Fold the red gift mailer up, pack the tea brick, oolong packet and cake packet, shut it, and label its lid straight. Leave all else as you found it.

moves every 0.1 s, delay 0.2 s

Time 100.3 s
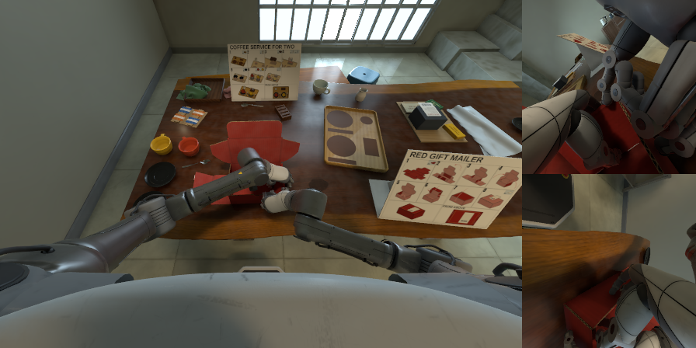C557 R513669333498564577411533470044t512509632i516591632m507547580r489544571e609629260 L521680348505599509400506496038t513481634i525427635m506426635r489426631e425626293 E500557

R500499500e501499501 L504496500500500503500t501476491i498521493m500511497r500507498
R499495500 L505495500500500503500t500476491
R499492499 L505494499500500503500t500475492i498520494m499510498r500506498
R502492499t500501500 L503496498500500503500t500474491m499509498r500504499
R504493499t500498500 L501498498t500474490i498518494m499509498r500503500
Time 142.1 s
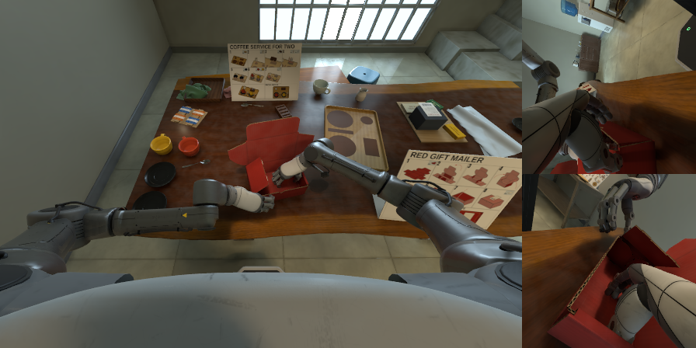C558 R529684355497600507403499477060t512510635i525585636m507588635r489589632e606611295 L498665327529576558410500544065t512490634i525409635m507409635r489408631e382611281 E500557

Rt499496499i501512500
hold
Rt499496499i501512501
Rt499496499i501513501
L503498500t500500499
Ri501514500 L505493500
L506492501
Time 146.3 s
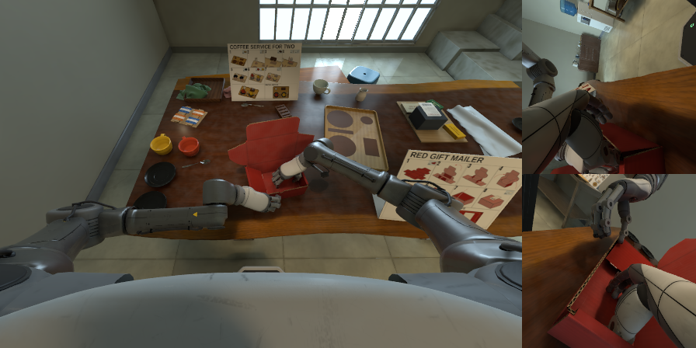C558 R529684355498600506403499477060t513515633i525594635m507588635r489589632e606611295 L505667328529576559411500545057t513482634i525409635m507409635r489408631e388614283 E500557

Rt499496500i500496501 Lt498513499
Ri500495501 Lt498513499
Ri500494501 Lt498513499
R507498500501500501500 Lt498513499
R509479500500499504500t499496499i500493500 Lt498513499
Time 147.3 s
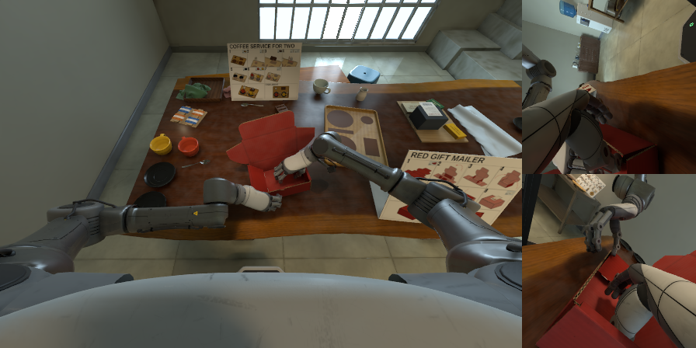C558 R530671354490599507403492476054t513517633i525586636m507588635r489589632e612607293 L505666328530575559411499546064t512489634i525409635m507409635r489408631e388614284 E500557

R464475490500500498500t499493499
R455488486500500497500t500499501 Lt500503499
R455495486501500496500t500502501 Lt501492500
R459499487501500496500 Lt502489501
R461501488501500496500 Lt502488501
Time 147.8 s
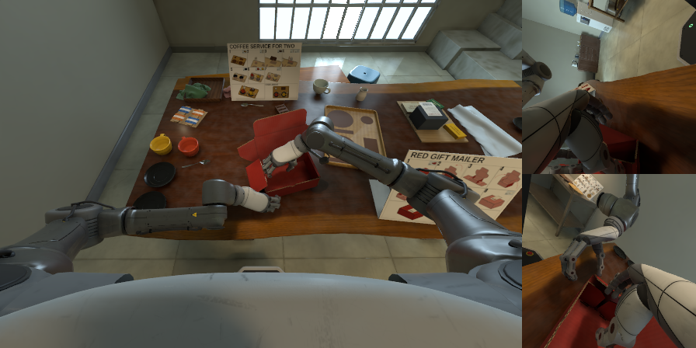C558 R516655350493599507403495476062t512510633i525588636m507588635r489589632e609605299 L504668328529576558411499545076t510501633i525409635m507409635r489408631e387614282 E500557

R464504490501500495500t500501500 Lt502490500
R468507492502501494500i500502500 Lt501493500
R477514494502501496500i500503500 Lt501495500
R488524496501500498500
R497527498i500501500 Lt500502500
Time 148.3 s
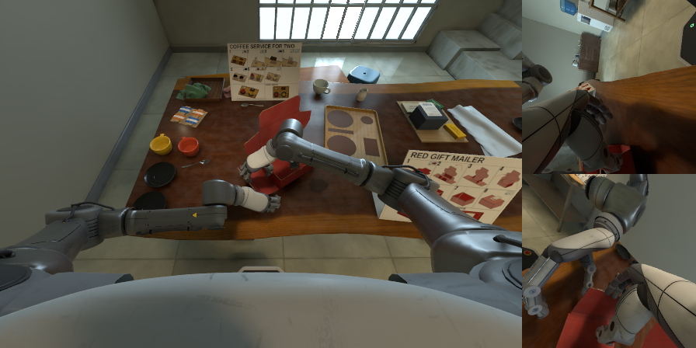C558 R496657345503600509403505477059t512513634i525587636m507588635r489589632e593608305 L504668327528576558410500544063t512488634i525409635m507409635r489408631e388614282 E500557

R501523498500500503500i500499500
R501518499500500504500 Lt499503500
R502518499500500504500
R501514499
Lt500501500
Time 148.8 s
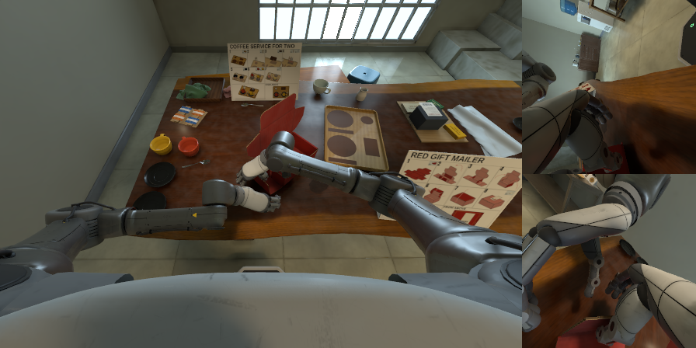C558 R493669345502600509403504477060t512513634i525589636m507588635r489589632e589613302 L504668327529576558410500544063t512488634i525409635m507409635r489408631e388614282 E500557

R500501499500500501500
hold
hold
hold
hold
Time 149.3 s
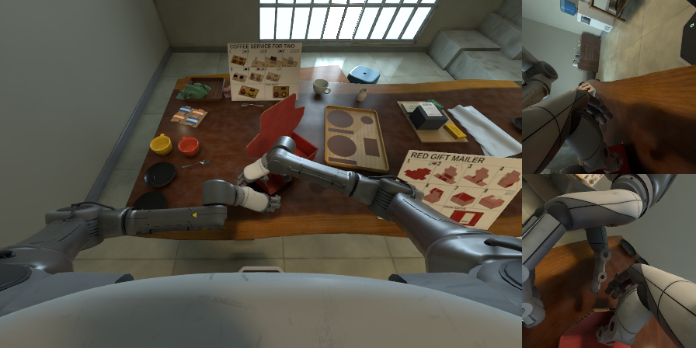C558 R493673345500600509403502477060t512513634i525588636m507588635r489589632e590615301 L504668327529576558410500544064t512489634i525409635m507409635r489408631e388614282 E500557

hold
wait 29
Rt500501500i500499500r500499500 L501491487
Rt501504500i500496500m500496500r500496500 L502483474
Rt501505500i500495500r500495500 L498482469
Rt500501500i500495500m500496500r500495500 L492486470
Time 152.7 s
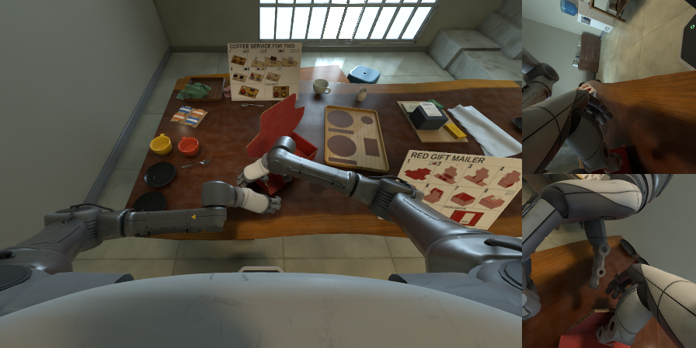C558 R493673344500600509403502477059t512513634i525588636m507588635r489589632e590615301 L504666326529576558410500544064t512489634i525409635m507409635r489408631e387615281 E500557

R500499499t500499500i500495500m500496500r500495500 L477490474
Ri500495500m500496500r500495500 L463493478
Ri500494500m500496500r500494500 L455495484e461473474
R500499499t500499500i500494500m500496500r500494500 L453496489
Ri500494500m500496501r500494500 L452497492
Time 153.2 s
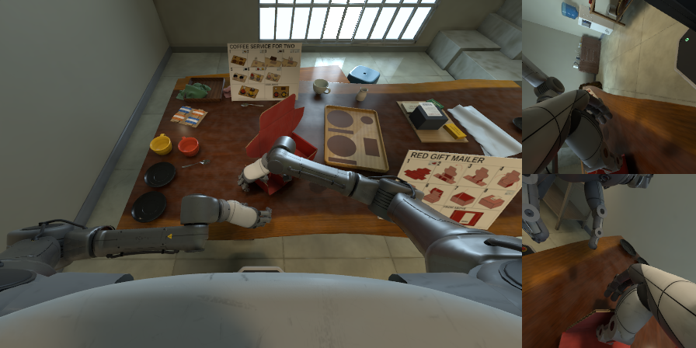C558 R493673345500600509403502477050t513514634i525580636m507581635r489580632e590615301 L493659310529576558410500544064t512489634i525409635m507409635r489408631e377612270 E500557

Ri500494500m500496501r500494500 L451498494
Ri500494500m500495500r500494500 L451498496
Ri500494500m500494500r500494500 L451498497
Ri500494500m500494500r500494500 L451500497500503501500
Ri500494500m500495500r500494500 L452501498500506503500
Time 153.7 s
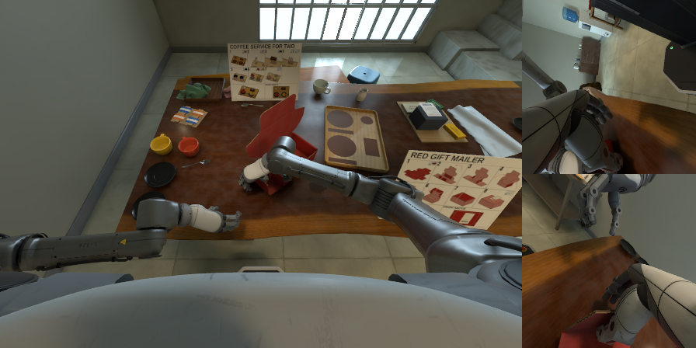C558 R493673345500600509403502477043t513514634i525570636m507575636r489571632e590615301 L467658307529576558410500544064t512489634i525409635m507409635r489408631e358591259 E500557

Ri500494500m500494500r500494500 L457502500500508504500
Ri500494500m500494500r500494500 L464503500500510504500
Ri500494500m500494500r500494500 L466504500500510505500
Ri500493500m500494500r500494500 L464504501500511506500
Rm500494499r500495499 L462505502499512506500e515455543
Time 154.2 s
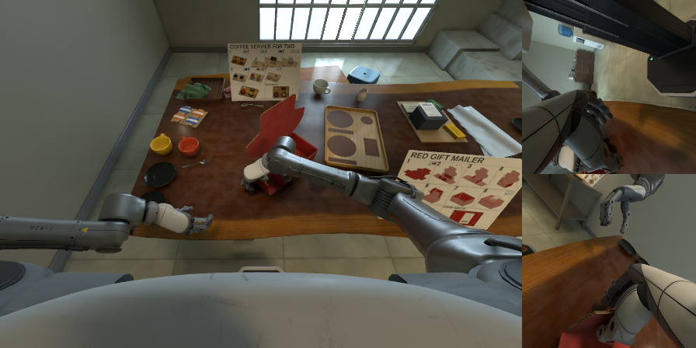C558 R494673345500600509403502477034t513514634i525561636m506566636r489562632e590615301 L444659307533577555417495556064t512489634i525409635m507409635r489408631e350561265 E500557

R499499499i500496499m500494499 L467505502499510505500e514469533
R495499499m500494500 L483503500e509484520
R491498499t501507500m500501500r500499500
R489497500t502513499i499496499m500500499r500495500
R488498500500501500500t502520498i498493498m500499499
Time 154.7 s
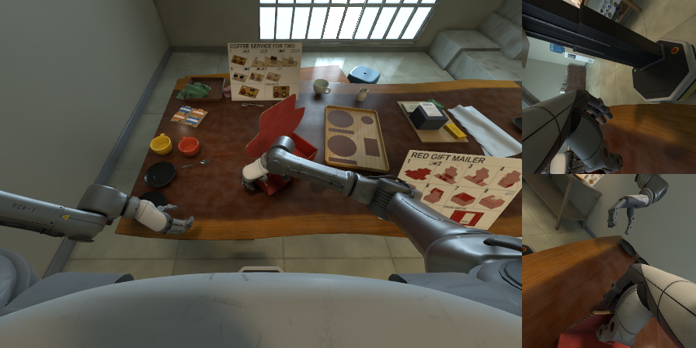C558 R492673345500600509403502477026t512513634i525554635m507557635r489556631e589615301 L429661307535579550426491567064t512489634i525409635m507409635r489408631e355542279 E500557

R486497501500502500500t502522496i497489496m500496498
R485497501500504500500t501519496r500497499 L501500499
R484498500500504500500t501518496i498492497m500494499r500496498
R483498500501504500500t500514497m500494499
R481497501501504500500t500513497i498492496m499494499
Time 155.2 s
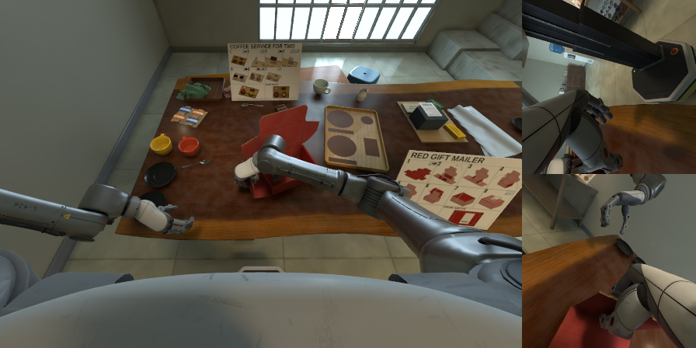C558 R484672345500600508402502481002t516532632i523547633m507554633r489552632e583616303 L429662307535579550426490567064t512489634i525409635m507409635r489408631e355542280 E500557

R481497501500505500500t501515496m499495499
R479496501500505501500t501516495r500499500
R478496501501504501500t501517495m500497500
R477497501501504500500t501517495
R476496501501504500500t501517495r500498499
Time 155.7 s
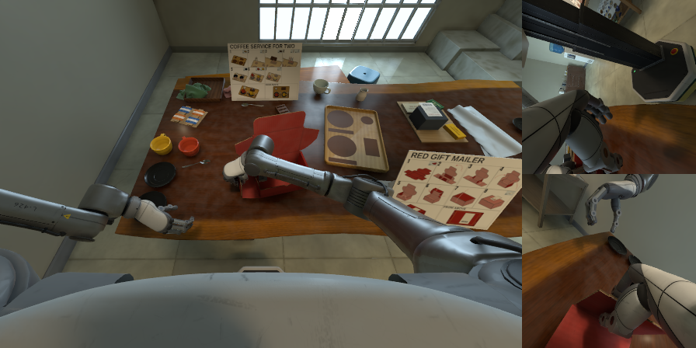C558 R474671346501600508401502489000t516532633i521546632m506548633r489551631e574617303 L429662307535579550426490567064t512489634i525409635m507409635r489408631e355542280 E500557

R475496502501504500500t500517495
R473496501500504500500t500517495
R472496501500504500500t500517495
R477496501501504501500t500517495
R489497500t500517495
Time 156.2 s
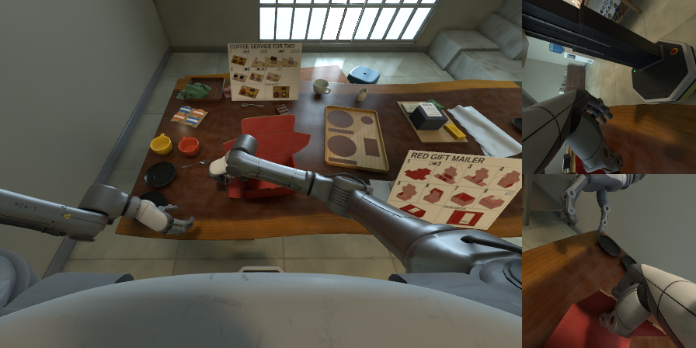C558 R460670347502600508400502496000t516532633i521546632m506548634r488550630e562618305 L429662307535579550426490567064t512489634i525409635m507409635r489408631e355542280 E500557

R498498499t500517495
Rt500517495
Rt500517495
Rt500517494
Rt499517494m500498498
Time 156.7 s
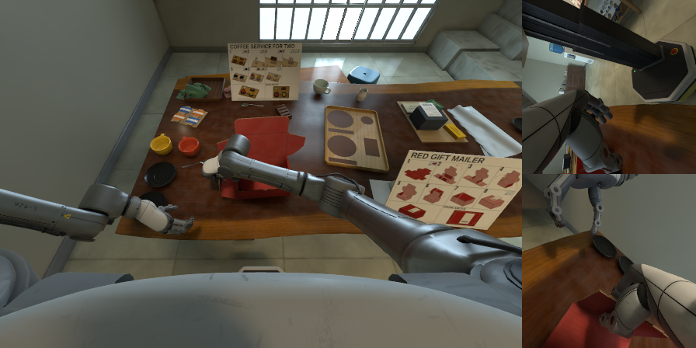C558 R455669348501600509400501499000t516532633i521546632m506548634r488550630e556618305 L429661307535579550426490567064t512489634i525409635m507409635r489408631e355542280 E500557

Rt499517494
Rt499517495 L501498498
Rt499517495
Rt499517495i500494497
Rt499517495
Rt499514496i500494497m500498499
Rt499505499i500497499m500499500r500499500
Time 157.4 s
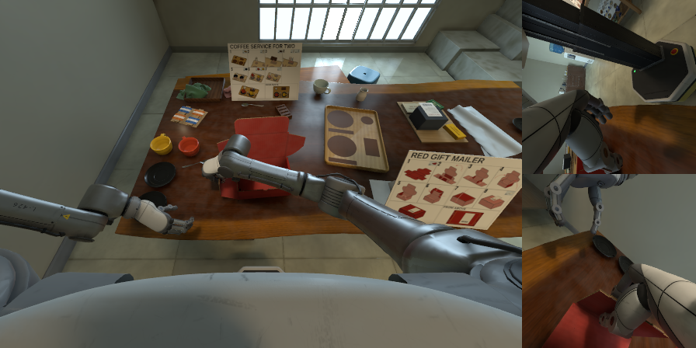C558 R455669348501600509400501499000t516532633i521546632m506548633r489550630e556618304 L429661307535579550426490567064t512489634i525409635m507409635r489408631e355542280 E500557

Rt500499500i500499500r500500499
Rt500499500m500500499r500501500
Rt500499500i499500500m500501500
Rt500499500i500501500m500502500r500502500
Rt500498499i500503500m500503500r500503500
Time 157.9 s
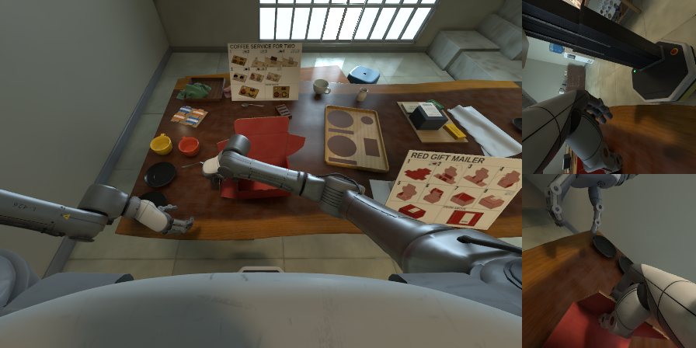C558 R455669348501600509400501499001t515530633i521547633m506549633r488550630e556618305 L429661307535579550426490567064t512489634i525409635m507409635r489408631e355542280 E500557

Rt499495500i500512502m500509501r500509500
Rt499491500i501524502m500512501r500514501
Rt498490501i502527501m500516501r500516501
Rt498490501i503523501m500516501r500517501
Rt498491500i502516501m500518501r500518501
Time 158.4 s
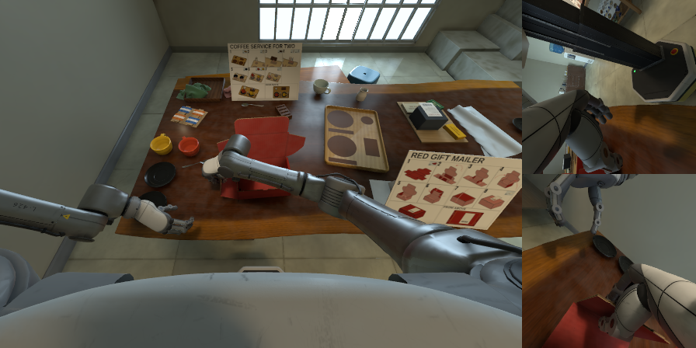C558 R455669348501600509400502499016t514525633i521556635m506557634r488559630e556618305 L429661307535579550426490567064t512489634i525409635m507409635r489408631e355542280 E500557

Rt498490500i502512501m500516501r500515500
Rt498490500i501510500m500516500r500513500
Rt499494500m500510500r500508500
Rt500498500
Rt500501500
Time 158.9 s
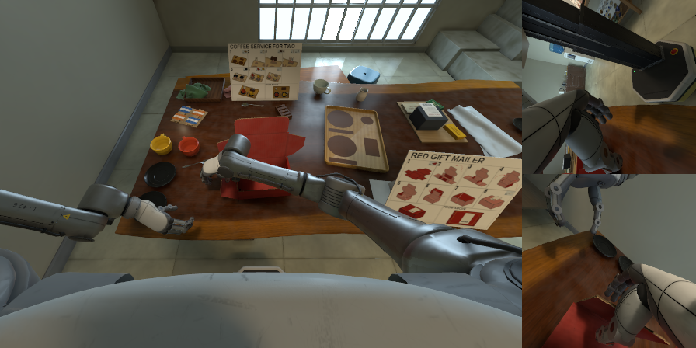C558 R455669348501600509400502499059t512509634i524585636m507583635r488584631e556618305 L429661307535579550426490567064t512489634i525409635m507409635r489408631e355542280 E500557

Rt500502500
Rt500503500
Rt500503500
Rt501503500
R502497499t500503500
R503493499t500503500
R505489500
R506486500
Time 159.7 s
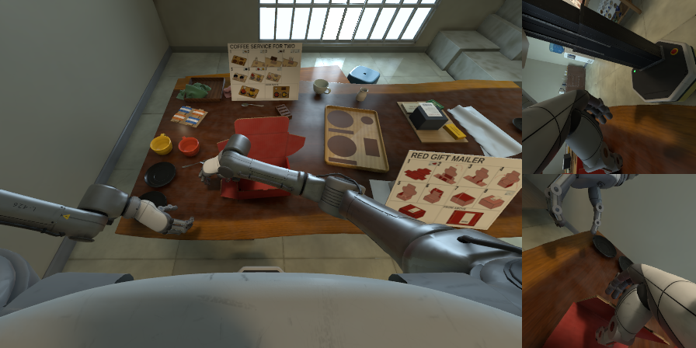C558 R455668348501600509400502499061t512512634i525588635m507588635r488589632e556618305 L429661307535579550426490567064t512489634i525409635m507409635r489408631e355542280 E500557

R509482500
R513477501
R520474502
R526471503
R534469504499497500500
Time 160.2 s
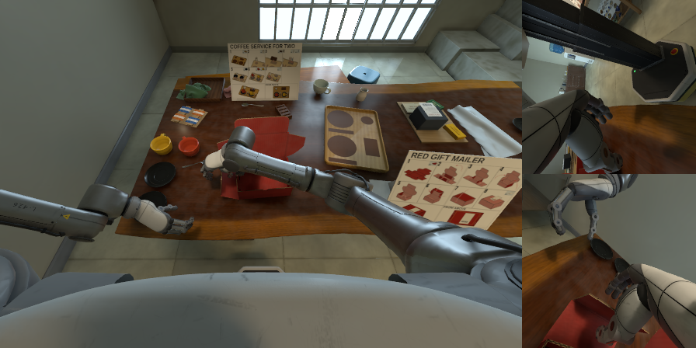C558 R460659349501600509400501499059t512513634i525588635m507588635r488589632e561616307 L429661307535579550426490567064t512489634i525409635m507409635r489408631e356542280 E500557

R542470505498494500500
R549479506498494500500
R553491507498495500500e539492497
R555503506
R555511506499499500500
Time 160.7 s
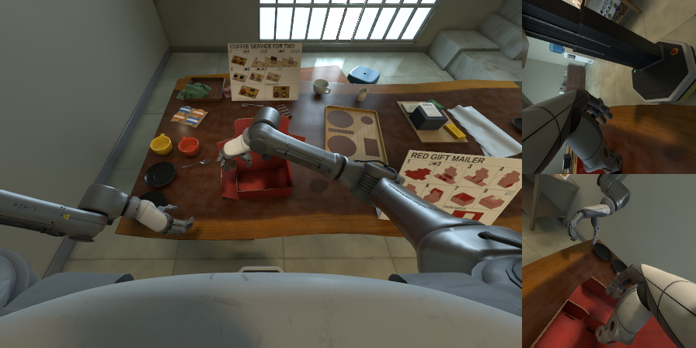C558 R481646352500600508400501492059t512513634i525588635m506588635r488589632e578610310 L429661307535579550426490567064t512489634i525409635m507409635r489408631e355542280 E500557

R554519506
R551524505
R540531504
R528538502
R518543501
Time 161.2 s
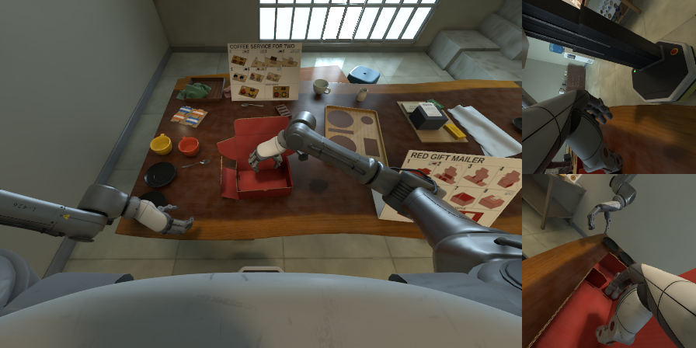C558 R508655355499600507401500490059t512513634i525588635m506588635r488589632e598609302 L429661307535579550426490567064t512489634i525409635m507409635r489408631e355542280 E500557

R513544500
R508540499
R505534499
R503526499
R502520499
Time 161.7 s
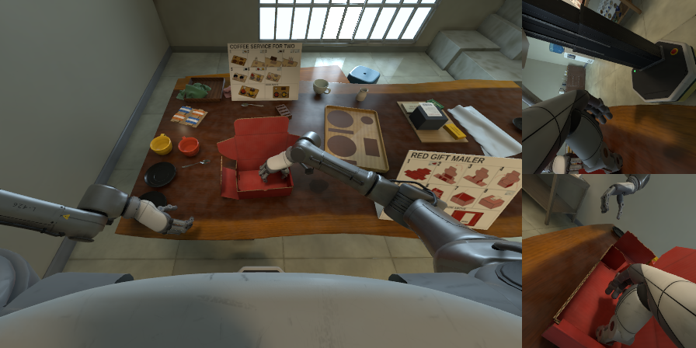C558 R515677356500600507401500490059t512513634i525588635m506588635r488589632e600614296 L429661307535579550426490567064t512489634i525409635m507409635r489408631e355542280 E500557

R500513499
R500508499
R502508499
Ri501503501
L501500501
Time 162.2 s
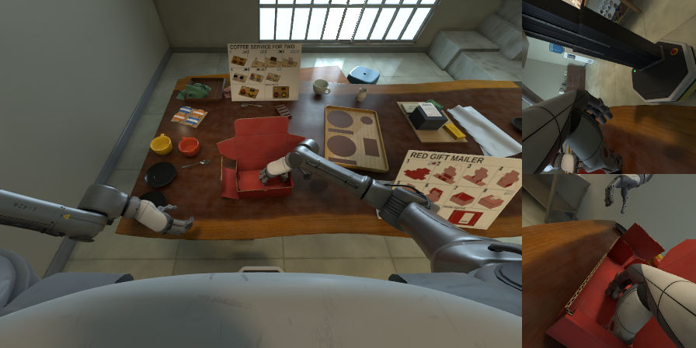C558 R515684357499600507401499490058t512513634i524586635m506588635r488589632e597617295 L429661307535579550426490567064t512489634i525409635m507409635r489408631e355542281 E500557

Ri501504501
L503500501
Ri500505501 L517507507500499500500
L533515516500498500500
L541519521500497500500
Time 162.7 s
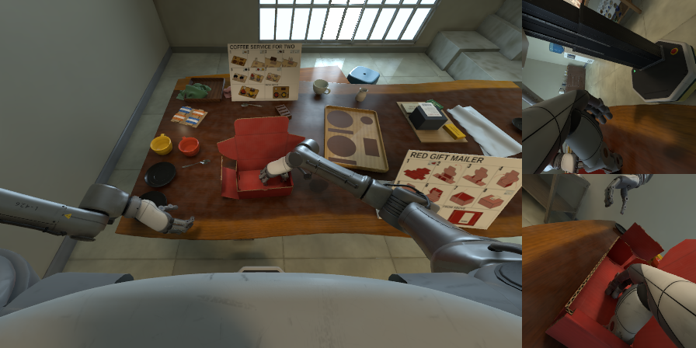C558 R515684357498600507401499490058t512513634i525586635m506588635r488589632e597617295 L430662308535579550426490567064t512489634i525409635m507409635r489408631e355543282 E500557

Ri500506501 L542519522500496500500
L540520523501496501500
L538521524501496501500
Ri501506501 L533522524
Ri501507501 L527521523
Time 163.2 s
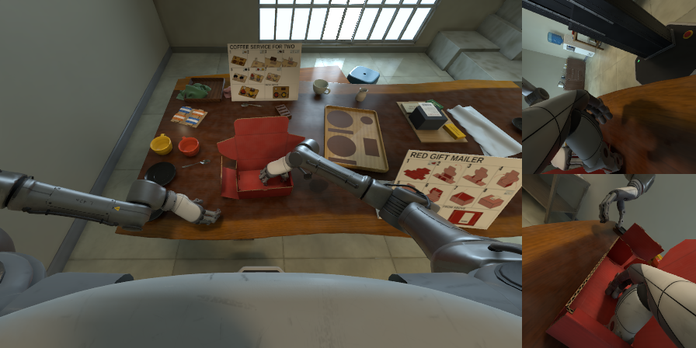C558 R515684357498600507401499490058t513514634i525587635m506588635r488589632e597617295 L448672319532580551423490563064t512489634i525409635m507409635r489408631e360563288 E500557

L523516520
Rt500499500 L521510517
Ri500508501 L520502511
L520494506
L518485503501499500500
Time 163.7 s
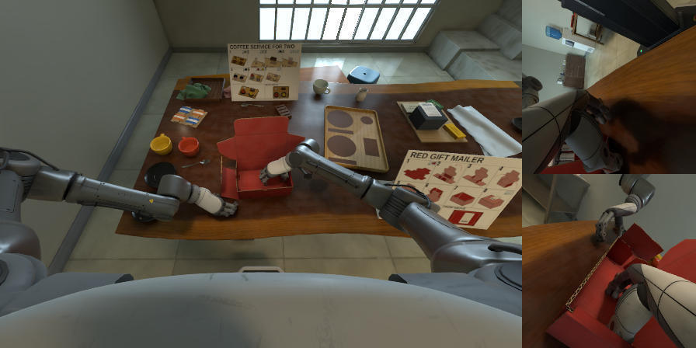C558 R515684357498600507401499490058t513514634i525587635m506588635r488589632e597617295 L463681331531580552422490561064t512489634i525409635m507409635r489408631e370577297 E500557

L518480502501498499500
Ri500509500 L520480502502496498500
Rt500498500 L523483502502495498500
L523487502501497497500
Ri500510500 L523488503500499495500
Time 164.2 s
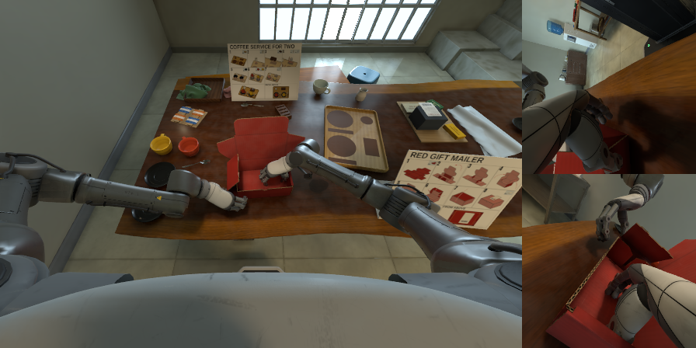C558 R515684357498600507401498490058t513514634i525587636m506588635r488589632e597617295 L474673333529578555419490558064t512489634i525409635m507409635r489408631e372581296 E500557

L514486503499499493500
L505484503498499493500
L500488502499500495500t500499500
Ri500510500
L500499500
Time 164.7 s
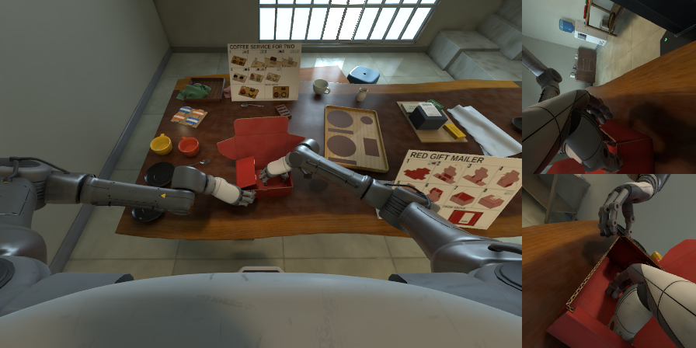C558 R515684357498600507401499490058t513514634i525587635m506588635r488589632e597617295 L481666334535576554417499555065t512490634i525409635m507409635r489408631e373584296 E500557

Rt500497500i500511500
Lt500498500
L502496501
L504492502
L506495501
L508500500
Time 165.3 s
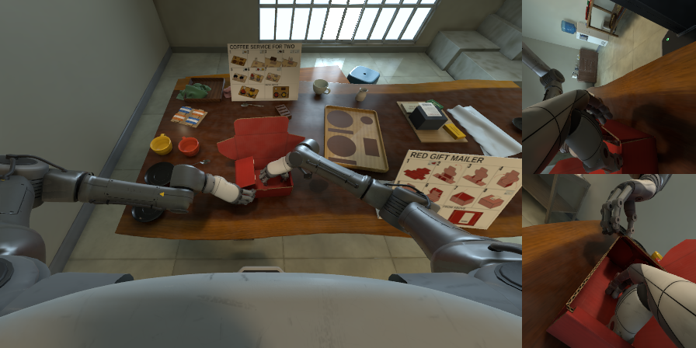C558 R515684357498600507401499489058t513514634i525587635m506588635r488589632e597617295 L482664335536576555417500556064t512489634i525409635m507409635r489408631e372583296 E500557

Ri500512500 L507504500
Rt499496500i500512501 L505505500
L503507500499500500500
L502507501
L501508501t501497501
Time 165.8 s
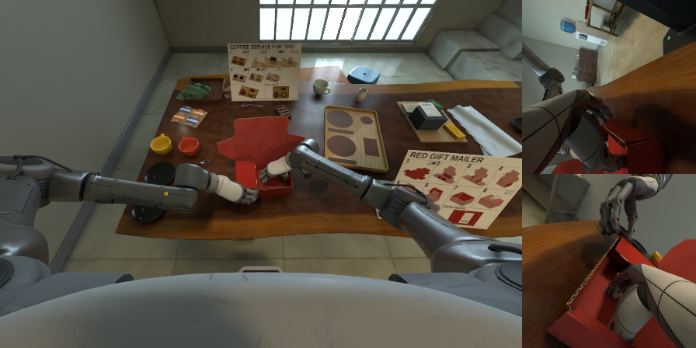C558 R515684357498600507401499489059t512513634i525587635m506588635r488589632e597617295 L484664335536575555417499556065t512491634i525409635m507409635r489408631e374584297 E500557

Ri501513500 L501509501
Rt500498500 Lt501496501
Rt500499500
L499507500
Ri501514499
